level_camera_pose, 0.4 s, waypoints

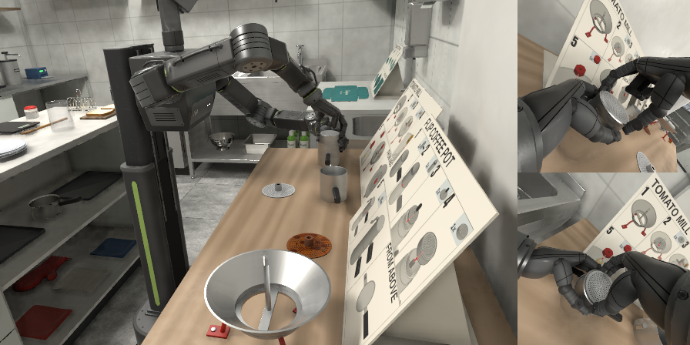R 208 354 1178, 0 100 0, 97 0 -24, 56, tips 8 4 104, 21 73 106, 6 73 105, -8 33 50, -18 33 45. L 207 379 1174, -41 9 -91, -91 -7 40, 58, tips 13 -3 104, 18 -71 106, 4 -76 106, -11 -77 102, -23 -77 91. Base. Camera 461, -2 38 93, 100 6 0
R552588544500600500597500476056t500500500i500500500m500500500r500500500l500500500 L552595543459509409409493540058t500500500i500500500m500500500r500500500l500500500 B500500500

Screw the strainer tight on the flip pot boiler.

R552588544500600499597500475058t499500500i501501500m500502500 L552595544461508409408492539059t500502500i499498500m500499500r500499500l500499500
